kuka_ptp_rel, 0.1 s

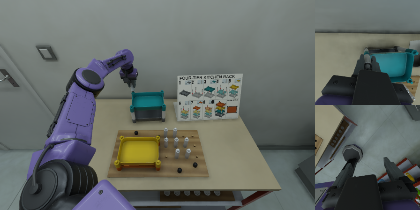R joints 165 -15 -52 100 52 -99 -23, 372 -454 475, 0 0 -100, 0 -100 0, 94. L joints 109 50 35 38 -29 -76 26, 601 631 207, 20 10 -98, 47 -88 0, 21. Torso joints 832. Base. Head 38 44. Camera 115 50 733, 57 44 -69, 61 -79 0

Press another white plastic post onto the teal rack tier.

L: PTP_REL {A1 -1.06, A2 -0.24, A3 0.18, A4 -0.67, A5 0.36, A6 0.53, A7 -0.54}
L: GRIP(0.1)
